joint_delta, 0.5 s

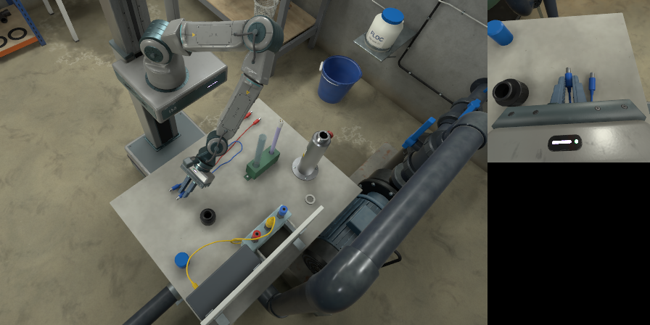R joints -31 63 -50 126 -34 4 -55, 443 -233 840, 2 -71 -71, -100 -3 1, 12. Torso joints 552. Base. Camera 834 -416 1867, -29 36 -88, 68 73 7

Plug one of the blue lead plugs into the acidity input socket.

R464480366537404316387488 B500500500
